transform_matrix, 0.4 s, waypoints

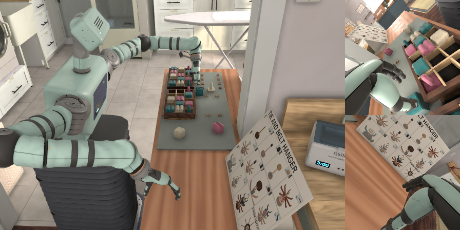R 415 -418 145, 0 0 -100, 100 0 0, 81, tips 13 -10 103, 18 89 104, 3 90 105. L 508 412 97, 0 -2 -100, -22 98 -2, 46, tips 12 -10 104, 18 -69 105, 3 -69 105. Base. Camera 516 -1000 849, -8 82 -57, 100 8 -3
right matrix: 0.000 1.000 -0.002 0.415 1.000 0.000 -0.001 -0.418 -0.001 -0.002 -1.000 0.145; gripper: 0.081; thumb: 0.013 -0.010 0.103; index: 0.018 0.089 0.104; middle: 0.003 0.090 0.105
left matrix: -0.975 -0.221 -0.003 0.508 -0.221 0.975 -0.019 0.412 0.007 -0.018 -1.000 0.097; gripper: 0.046; thumb: 0.012 -0.010 0.104; index: 0.018 -0.069 0.105; middle: 0.003 -0.069 0.105
base: 0.000 0.000 0.000

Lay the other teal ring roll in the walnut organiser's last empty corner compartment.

right matrix: 0.000 1.000 -0.003 0.416 1.000 0.000 -0.001 -0.417 -0.001 -0.003 -1.000 0.144
left matrix: -0.992 -0.126 0.005 0.534 -0.126 0.992 -0.005 0.422 -0.004 -0.006 -1.000 0.071; gripper: 0.049; thumb: 0.013 -0.008 0.104; index: 0.017 -0.070 0.105; middle: 0.003 -0.070 0.105
